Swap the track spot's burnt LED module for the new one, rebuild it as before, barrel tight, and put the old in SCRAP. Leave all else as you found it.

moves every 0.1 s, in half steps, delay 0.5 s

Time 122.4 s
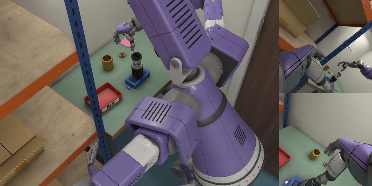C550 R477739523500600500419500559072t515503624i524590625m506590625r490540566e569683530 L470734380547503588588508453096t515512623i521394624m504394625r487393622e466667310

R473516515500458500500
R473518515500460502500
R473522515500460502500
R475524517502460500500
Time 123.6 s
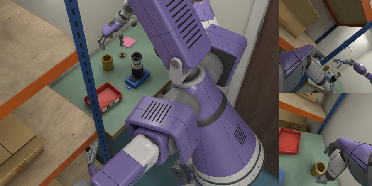C550 R461749532500600500403500476072t515503624i524590625m506590625r490540566e557687530 L470734380547503588588508453096t515512623i521394624m504394625r487393622e466667310

R481534513500468500500e432528476
R489538507500480500500
R495536503
R499520502502498501500
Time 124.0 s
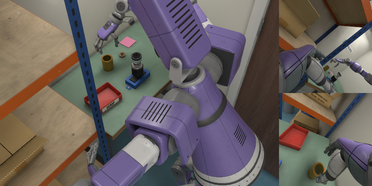C550 R455755535500600500414500449072t515503624i524590625m506590625r490540566e545693529 L470734380547503588588508453096t515512623i521394624m504394625r487393622e466667310

R500508502
hold
hold
R500518500
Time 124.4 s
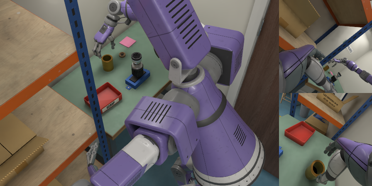C550 R452762537500600499426500433072t515503624i524590625m506590625r490540566e531699524 L470734380547503588588508453096t515512623i521394624m504394625r487393622e466667310

R500536502
R500548500
R500550500
R500544500
R500536500
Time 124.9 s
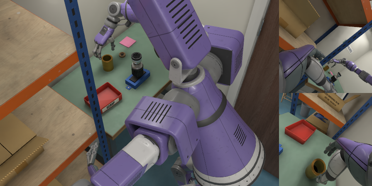C550 R451764537500600500426500433072t515503624i524590625m506590625r490540566e531700524 L470734380547503588588508453096t515512623i521394624m504394625r487393622e466667310

R500522500
R500510500
hold
hold
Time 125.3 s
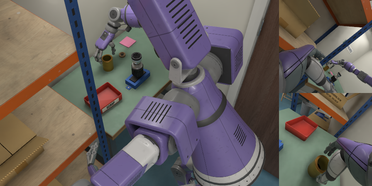C550 R452773537500600500426500433072t515503624i524590625m506590625r490540566e528705522 L470734380547503588588508453096t515512623i521394624m504394625r487393622e466667310

Rt500503500i500497500m500497500
Rt500509500i500491500m500492500
Rt500512500i500488500m500488500
Rt500504500i500498500m500498500
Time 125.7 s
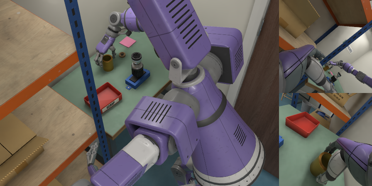C550 R451778537500600500426500433072t515503624i524590625m506590625r490540566e527708520 L470734380547503588588508453096t515512623i521394624m504394625r487393622e466667310

Rt501513499i499494500m500495499r500500498
Rt502523496i499489499m500490498r500500497
R500496500t502529494i499485498m500486497
R502480500r500500497
R503458497500498500500t501529493i499483497m499484496r500500497
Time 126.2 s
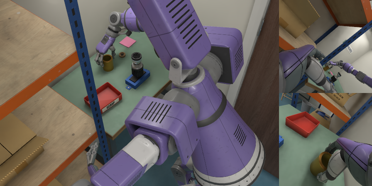C550 R452778537500600500426500433056t515511624i524582625m506582625r490540566e527708520 L470734380547503588588508453096t515512623i521394624m504394625r487393622e466667310

R513436493500490500500t501527494i498484498m499485497e523458519
R523418486500484500500t502524495i498485498m500486497r500501497
R534408481500476498500t502522496i498488499m500488498
R542402477498472499500t502519497i499490499m500490498r500501497
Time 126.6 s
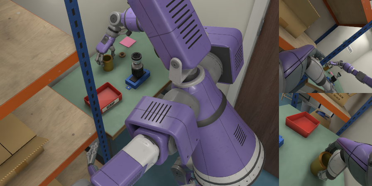C550 R452778537500600500426500433051t516515624i524581625m506581625r490540563e527708520 L470734380547503588588508453096t515512623i521394624m504394625r487393622e466667310

R543396475498470500500t501517498i499491499m500492499
R543398475500470500500t501516498r500501498e534452514
R545404474500468498500t501515498i499491499e529454507
R547414474498466499500i499492499m500493499r500501499e524464506
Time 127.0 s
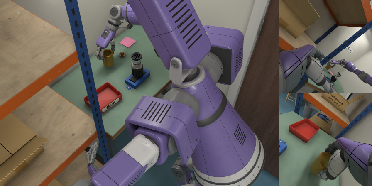C550 R454766536500600501430500429051t515514624i524580625m506580625r490541560e532701524 L470734380547503588588508453096t515512623i521394624m504394625r487393622e466667310

R547428472498466499500t501516498e526474504
R548442471500466498500t501517497i499491499m500492498e526480504
R550452471500464500500t501518497m500491498e521480503
R554472468498462499500i499490499
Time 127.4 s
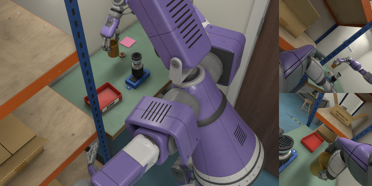C550 R463745531499600501446500416052t515514625i524580625m506580625r490542557e541691528 L470734380547503588588508453096t515512623i521394624m504394625r487393622e466667310

R554486468498462499500t501519497
R554498470500460498500
R553502472500462500500
R545512474500468500500
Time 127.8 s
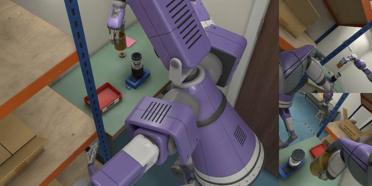C550 R473730526500600501467500406052t515514624i524580625m506580625r490543556e547685529 L470734380547503588588508453096t515512623i521394624m504394625r487393622e466667310

R527522483498482500500
R513528493498492499500
R504520499500498498500
hold
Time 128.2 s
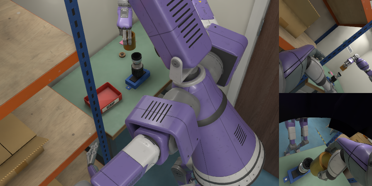C550 R484726519500600500495500400051t515514624i524580625m506580625r490543556e552684530 L470734380547503588588508453096t515512623i521394624m504394625r487393622e467667309

R500500498
hold
R500502500
R498512499
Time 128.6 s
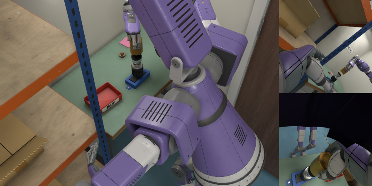C550 R491730515500600500510500401051t515514624i524580625m506580625r490543556e556686530 L470734380547503588588508453096t515512623i521394624m504394625r487393622e467667309

R496524499e498500500
R496528499
R498522500
R500518500
R500520500
